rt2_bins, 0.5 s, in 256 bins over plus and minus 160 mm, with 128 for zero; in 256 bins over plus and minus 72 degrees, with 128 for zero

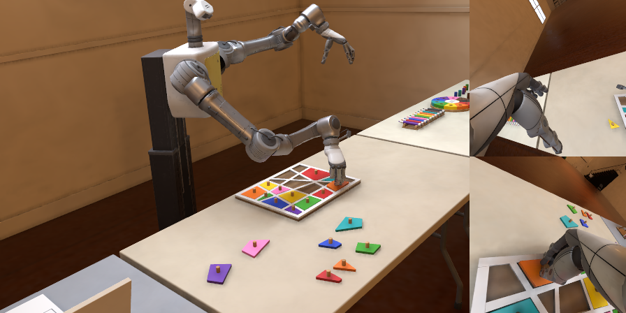R 647 -89 46, -7 9 -99, 34 -93 -11, 5, tips 16 38 135, 25 60 136, 7 60 136, -11 45 66. L 625 266 476, 0 0 -100, -100 0 0, 104, tips 9 10 133, 25 -112 135, 7 -113 135, -11 -113 131. Base. Camera 740 -1994 892, -25 90 -35, 97 24 -7

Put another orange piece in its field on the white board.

0 127 131 122 120 122 128 255 128 128 128 128 128 128 128 128 128 128 128 128 128 128 128 128 128 128 0 128 128 128 128 128 128 128 128 128 128 128 128 128 128 128
